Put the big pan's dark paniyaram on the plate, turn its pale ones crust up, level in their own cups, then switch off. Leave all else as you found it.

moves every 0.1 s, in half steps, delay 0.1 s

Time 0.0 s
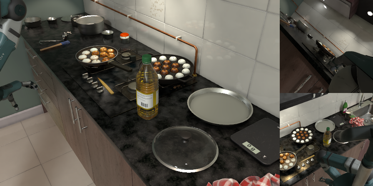C533 R369664496524588541553452570096t515488623i521606624m504606625e379568503

hold
Rm500498500
Ri498500500m500481499
Ri496500500m500456485
Ri495500500m501445462
Rm502460457
Ri498500500m502483469
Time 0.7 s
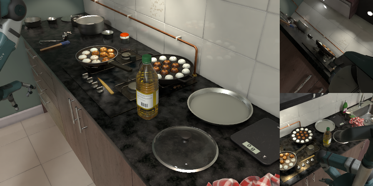C533 R369664496524588541553452570076t515488623i517605624m505552599e379568503

Rm501496487
Rm500499493
Rt500501500i500499500
R522484498499508502500t500502501i500498501m500500497
R557460497495520504500t500511503i500490503m500500497
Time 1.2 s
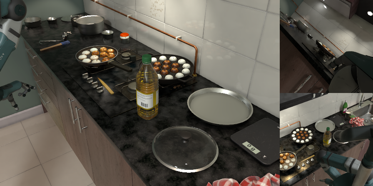C533 R369664496524588541553452570070t515489623i516604624m506543575e379568503

R584442496492528507500t500505502i500494502m500500499
R592438494491528509500t500508502i500492502m500500499
R593436492493526508500t500503499i500498499m500500501
R591436493493526508500t500502500i500499500
R593436492493524508500t500501500i499500500m500500499
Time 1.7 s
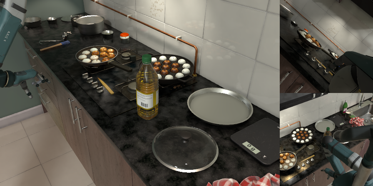C533 R390650494527592530571460558056t515499625i516594626m506544574e393542494

R593436492493522508500t500502499i500497499m501500500
R593438492493520508500t500508499i500492499
R592438491494518511500t500508499i500493499m500500501
R593436492494518511500t500510500i500490500
R594436490495516509500t500511500i500488500
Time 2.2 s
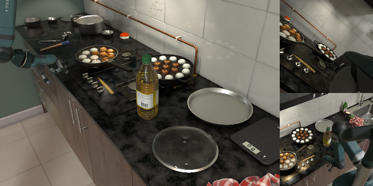C533 R413634492523595520583470546045t516506624i515587626m506544574e394509476

R594438490495516509500t500511500i500489500
R592438491494514511500t500510500i500489500
R570452493496510507500t500508500i500495500
R535476494498506504500t500499500
Rt500504499i500492499m500500499
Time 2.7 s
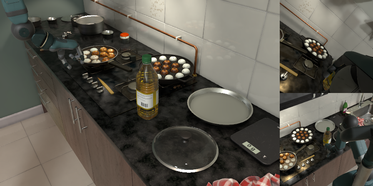C533 R434620490518597515590478537023t515520625i516572626m506544574e386489461

Rt500502499i500496499m500500499
Rt500507499i500493499m500500498
Rt500501500i500503500m500500501
B501500500
B508500502
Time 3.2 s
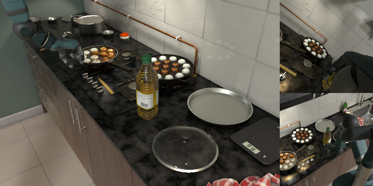C533 R434620490518597515590478537017t516524624i516568625m506543573e385488461

B520500505
B534500509
B545501513
B555501516
B562501516
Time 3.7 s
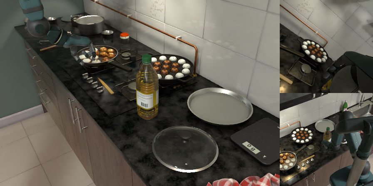C533 R446620498517597515589478539019t515523624i516571625m506543574e396488466

B566501516
B567501518
B565501517
B560501515
B552501514
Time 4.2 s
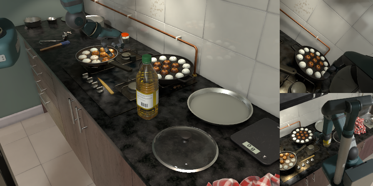C533 R474620518516597516587478545019t515523624i516571625m506543574e425488483

B541501511
B529500507
B515500503
hold
hold
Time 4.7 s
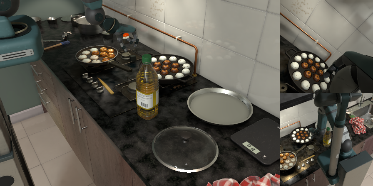C533 R486620528516597516585478547019t515523624i516571625m506544574e441488493

hold
hold
hold
hold
hold
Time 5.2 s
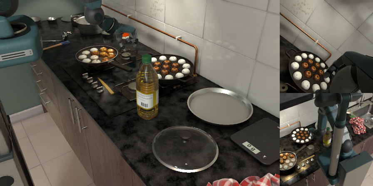C533 R486620528516597517585478547019t515523624i516571625m506544574e441488493

hold
R500512500e500512500
R500528500e500528500
R500544500e502544501
R500552500e505550503
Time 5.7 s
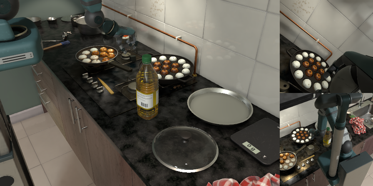C533 R486624528516597517585478547019t515523624i516571625m506544574e441491493

R500552500e505552503
R500548500e504548502
R500538500e496538498
R500522500e489524494
hold
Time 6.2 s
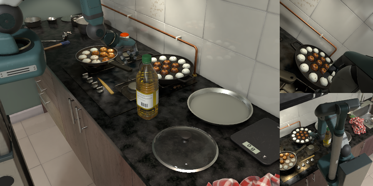C533 R486636528516597517585478547019t515523624i516571625m506544574e442503494

hold
hold
hold
R506500501
R541500509502508505500
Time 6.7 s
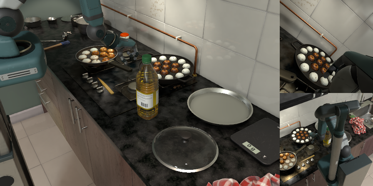C533 R486636528516597517585478547019t515523624i516571625m506543574e440505493

R579500518503514511500
R601500523504518514500
R606500524504518514500
R604498523504518514500
R604498523505518512500
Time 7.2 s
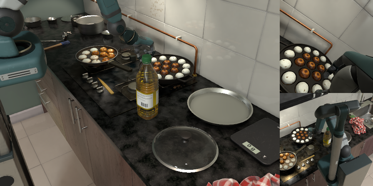C533 R506636533508598518592486535019t515523624i516571625m506543574e445508492

R604498523505516512500
R605498521505516512500
R605498521505516512500
R596498520503516511500
R561500513503510506500
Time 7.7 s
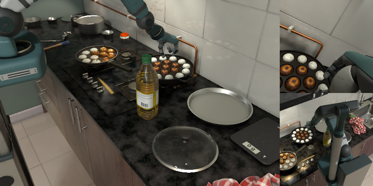C533 R532636540499598521598496521019t515523624i516571625m506543574e453518493

R524500502
R502498496
hold
R500500500
hold
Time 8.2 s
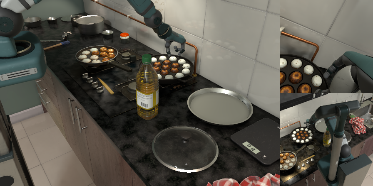C533 R538635540498597522598498518019t515523624i516571625m506544574e456522493

R500502500
hold
hold
hold
R504512518498490492500
R506522535495482484500
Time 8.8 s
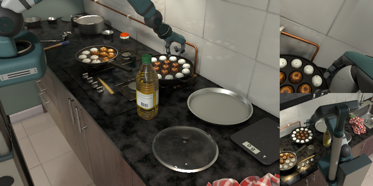C533 R538636540498597522598498518019t515523624i516571625m506544574e456522493

R507528542494476478500
R507528542494478478500i500501500
R505528541494478478500t500504500i500497500m500500499
R505530541494478478500t500499500i500501500m500500499
R505534546495478477500t500504499i500496499
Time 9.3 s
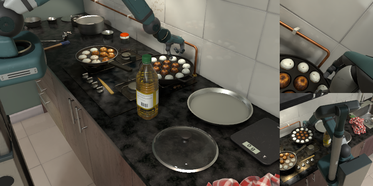C533 R540642550511598518592483536019t515524624i516571625m506544574e458530498

R505536546495480477500t499499500i499501500m500500501
R506540540495484484500t500499501
R505540532497490489500t500498501
R504526518
R501510507
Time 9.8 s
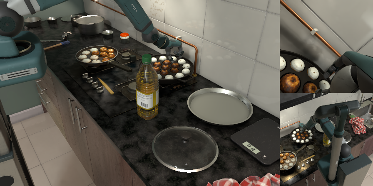C533 R542652560524596515581471551019t515523624i515571625m506543574e460542504

hold
R498500499500500500500
R500502500
R500512500
R500524500
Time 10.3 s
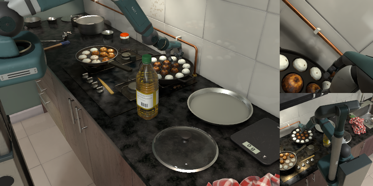C533 R542653561525596516581471551019t515523625i515571625m506543574e460543505

R500526500
R502522501
R505518503501500498500
R505518503t500501500
R505514503502500496500t500504500i500497500m500500498
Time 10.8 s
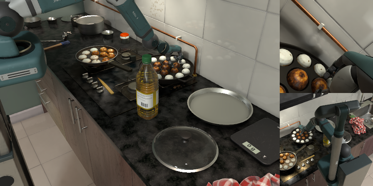C533 R543658561525596516581470551018t515524624i515571625m506543574e461548505

R504510502502500496500m500500497
R500506500502500496500m500500497
R496504498t500503499i500497499m500500497
R496502498501500498500t500503499
R496502498
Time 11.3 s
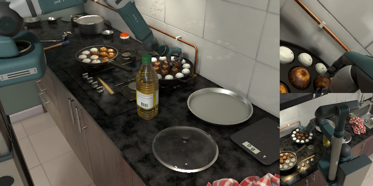C533 R543660562528595517580468551014t515527624i515570625m506543571e462550506

R496498498i501497500
R496490498
R498476499
R500462500
R500448500
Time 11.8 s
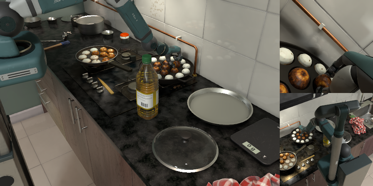C533 R542658561528594517580467551011t515529624i516567625m506543570e461548505

R500442500
R500460500
R500484500
hold
hold
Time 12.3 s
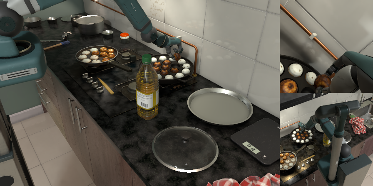C533 R542648561528594518580467551011t515529624i516567625m506543570e459540504

hold
hold
R499498497
hold
hold
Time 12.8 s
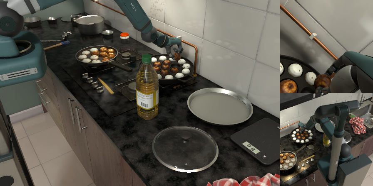C533 R542648561528594517580467551011t515529624i516567625m506543570e459540504

hold
R518500459498508504500
R534500421496514507500
R545500397495518509500
R547500398495518509500
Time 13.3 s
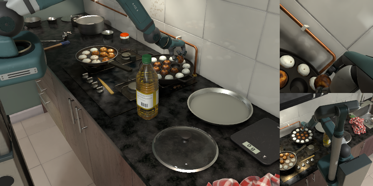C533 R547648551526596514584470546011t515529624i516567625m506543570e461538501

R547500398496518507500
R547500398496518507500
R546500395495518509500
R547500393497518510500
R547500393497518510500
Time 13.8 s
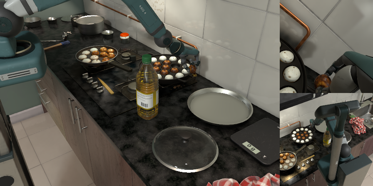C533 R558648525520598507592478533011t515529624i516567625m506543570e466538489

R546500395498518508500
R548500396496516507500
R548500396498516508500
R546502395497518510500
R546500395498518508500
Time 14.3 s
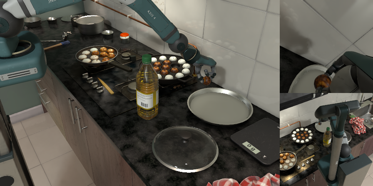C533 R570648499513599503597486518011t515529624i516567625m506543570e470541477

R545502397498516508500
R544506399498516508500
R537522411499514506500
R532540424500512504500
R522558448
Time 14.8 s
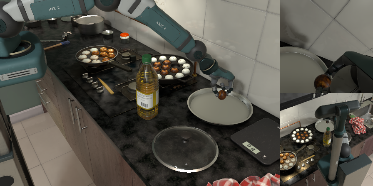C533 R580652475506600501600494505011t515529624i516567625m506543570e474550466

R513568468499504502500
R506564485
R502552492
R501530498
hold
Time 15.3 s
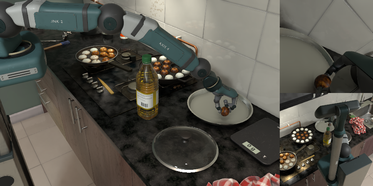C533 R582666468505600500600495502011t515529624i516567625m506543570e476568463

R500500500
hold
hold
Rt500499500i500501500m500500501
Rt500495500i500503500m500500502
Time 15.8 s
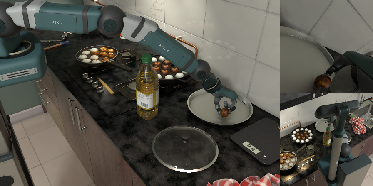C533 R582667468505600500600495502011t515529624i516567625m506543570e476569462

Rt500493501i499505501m500499503
Rm500500502
Rm500500502
Rt500498500i500501500m500501502
hold
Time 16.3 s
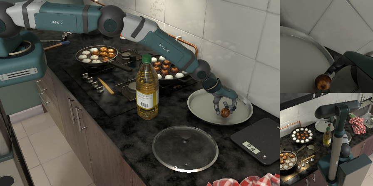C533 R582667468505600500600495502020t515522625i515572626m506543573e476569462

hold
hold
R500498500
R500492500
R498480504
R491448516501498498500
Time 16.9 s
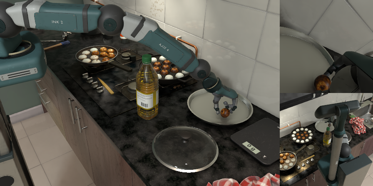C533 R582666468505600500600495502022t515521624i515573626m506544574e476569462

R483420536501494498500
R469418561499490497500
R459440580500488496500t500501500i500499500
R453468595500486496500
R450488600501484494500
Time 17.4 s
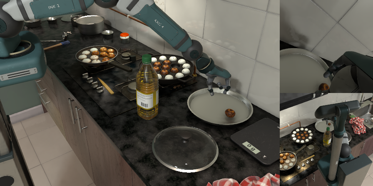C533 R576650482509600501599491509022t515521624i515572626m506544574e474548467

R448498604501482494500
R448498604501482494500
R448500604501482494500
R448500604503482495500
R447500605504482493500
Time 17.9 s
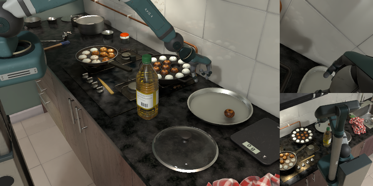C533 R563649508514599503596485525021t515522624i515572626m506544574e469538479

R447498605504482493500
R448500604504482493500
R448498604503482495500t500501500i500499500
R447498605503480495500
R445498605504480493500
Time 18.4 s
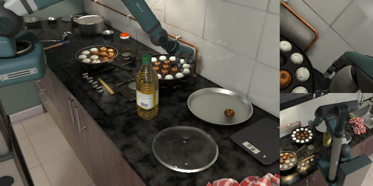C533 R550648534519598508590479539020t515522624i515572626m506544574e464535491

R445500605504482493500
R446500603506482494500
R448502599506482494500
R451506594503482495500
R459518575502486496500
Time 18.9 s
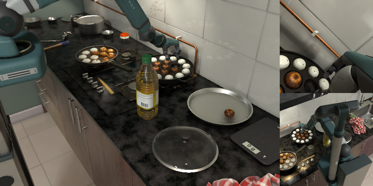C533 R537648560523596515581472552020t515523624i515571626m506544574e458536503

R470530554504490497500
R484524530
hold
R498498504500500500500
hold
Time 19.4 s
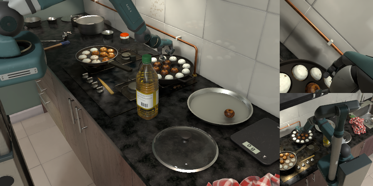C533 R532653569524596518577470557020t515523624i515571626m506544574e456541509

hold
R500512500
R500524500
R502528501
R504524502
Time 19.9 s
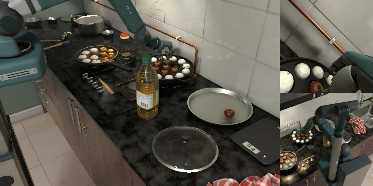C533 R532656570524596517577471557020t515523624i515571626m506544574e457543510

R505518503
R505516503501500498500t500501500i500497500
R504512502502500496500t500503500i500495499m500500499
R502510501502500496500i500495499m500500497
R500506500502500496500t500503499i500496499
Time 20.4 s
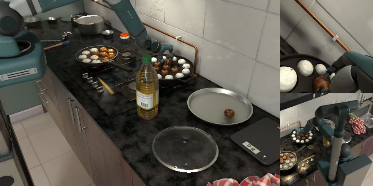C533 R533659570525595518576469557015t515526624i515568625m506544574e458547510

R498504499m500500497
R496504498501500498500i500497500
R496502498t500501500
R496498498m500500499
R496492498
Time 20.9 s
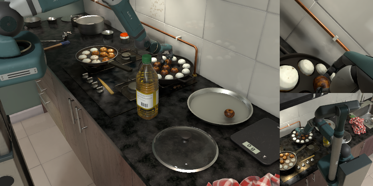C533 R532660570526594519576467556012t515528623i515566625m507544570e458548510

R498478499t500501500i500497499
R498464499
R500446500
R501442498
R500458500
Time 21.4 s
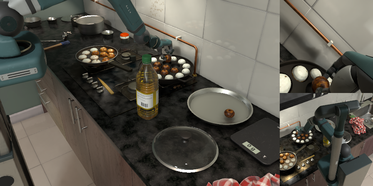C533 R532651570526594519576467556011t515528624i515564625m507544569e456542509

hold
hold
hold
hold
R522500460498508504500
